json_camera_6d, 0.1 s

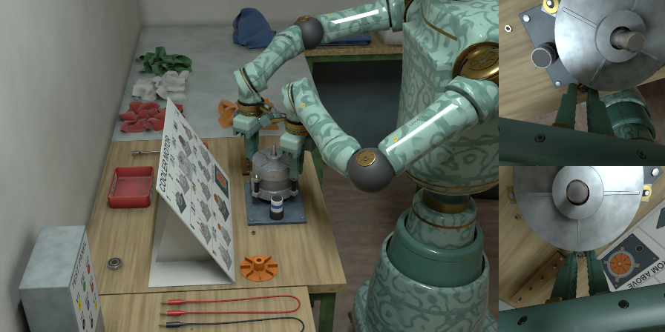R 6 -37 1618, 1 85 53, -49 47 -74, 14. L 119 13 1535, 0 84 54, 49 -47 73, 14. Base. Camera 946, -1 -85 -53
{"right": {"position": [0.006, -0.037, 1.618], "rotation": [0.871, 0.249, -0.423, -0.490, 0.466, -0.737], "gripper": 0.014}, "left": {"position": [0.119, 0.013, 1.535], "rotation": [-0.869, -0.267, 0.416, 0.494, -0.469, 0.732], "gripper": 0.014}, "base": [0.000, 0.000, 0.000]}

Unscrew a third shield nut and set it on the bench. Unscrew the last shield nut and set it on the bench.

{"right": {"position": [0.009, -0.039, 1.620], "rotation": [0.532, 0.435, -0.727, -0.847, 0.293, -0.444], "gripper": 0.024}, "left": {"position": [0.117, 0.014, 1.533], "rotation": [-0.528, -0.458, 0.715, 0.849, -0.280, 0.448], "gripper": 0.024}, "base": [0.000, 0.000, 0.000]}
